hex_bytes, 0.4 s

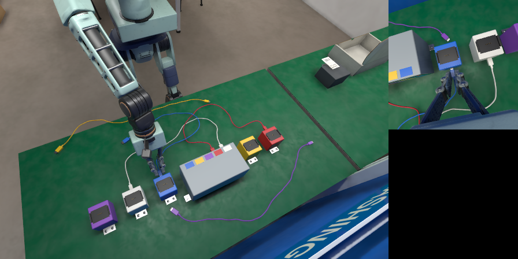R -93 701 245, 15 94 -32, -90 -1 -43, 11. Base. Camera 764, 4 86 51, 100 -5 0

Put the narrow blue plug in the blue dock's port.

8BC7FC844807807803FF2800800800
